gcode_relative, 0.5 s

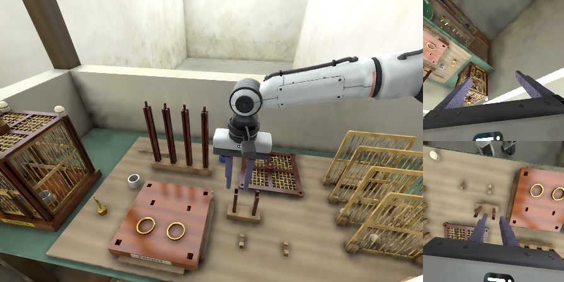R 450 -256 161, -1 0 -100, 58 82 -1, 36. L 340 383 430, 47 18 -87, -35 94 0, 128. Base. Head -25 37. Camera 149 -37 588, 72 -34 -60, -42 -91 0

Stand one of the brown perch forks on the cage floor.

T1 G91 G1 X1.4 Y0.1 Z-41.8 A0.2 B-0.5 C0.6 S36.0
